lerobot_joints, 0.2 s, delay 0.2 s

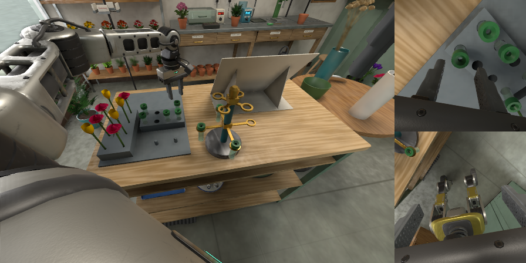R joints 144 30 -104 101 -42 97 -112, 327 -96 423, 0 0 -100, 0 -100 0, 110. L joints 94 53 -102 70 -85 83 -94, 524 387 136, 0 0 -100, -94 34 0, 43. Torso joints 473. Base. Head 30 48. Camera 108 39 484, 58 33 -74, 50 -87 0
{"right_j1.pos": 144.4, "right_j2.pos": 30.2, "right_j3.pos": -103.5, "right_j4.pos": 101.0, "right_j5.pos": -41.8, "right_j6.pos": 96.9, "right_j7.pos": -111.8, "right_grip.pos": 100, "left_j1.pos": 94.2, "left_j2.pos": 53.3, "left_j3.pos": -101.5, "left_j4.pos": 70.4, "left_j5.pos": -84.8, "left_j6.pos": 83.1, "left_j7.pos": -93.5, "left_grip.pos": 39, "t1.pos": 472.9, "forward.pos": 0.0, "left.pos": 0.0, "turn_left.pos": 0.0, "pan.pos": 30.0, "tilt.pos": 48.0}

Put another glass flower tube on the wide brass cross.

{"right_j1.pos": 144.4, "right_j2.pos": 30.2, "right_j3.pos": -103.5, "right_j4.pos": 101.1, "right_j5.pos": -41.8, "right_j6.pos": 96.9, "right_j7.pos": -111.8, "right_grip.pos": 100, "left_j1.pos": 89.8, "left_j2.pos": 52.5, "left_j3.pos": -102.0, "left_j4.pos": 69.2, "left_j5.pos": -85.7, "left_j6.pos": 78.5, "left_j7.pos": -93.8, "left_grip.pos": 39, "t1.pos": 473.0, "forward.pos": -0.1, "left.pos": 0.0, "turn_left.pos": 0.0, "pan.pos": 29.9, "tilt.pos": 48.0}
